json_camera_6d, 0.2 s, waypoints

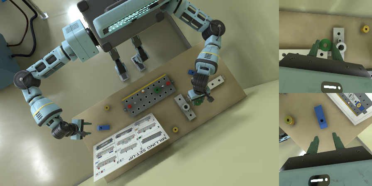R -308 216 1136, 43 13 89, -3 99 -13, 46. L 351 54 1119, 18 56 81, -94 35 -3, 39. Base. Camera 1199, -2 -13 -99
{"right": {"position": [-0.308, 0.216, 1.136], "rotation": [0.900, -0.029, -0.435, -0.031, 0.991, -0.130], "gripper": 0.046}, "left": {"position": [0.351, 0.054, 1.119], "rotation": [0.298, 0.749, -0.591, -0.937, 0.349, -0.029], "gripper": 0.039}, "base": [0.000, 0.000, 0.000]}

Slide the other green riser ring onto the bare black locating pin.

{"right": {"position": [-0.308, 0.216, 1.136], "rotation": [0.900, -0.030, -0.435, -0.031, 0.991, -0.131], "gripper": 0.046}, "left": {"position": [0.296, 0.050, 1.113], "rotation": [0.220, 0.775, -0.593, -0.966, 0.258, -0.022], "gripper": 0.029}, "base": [0.000, 0.000, 0.000]}
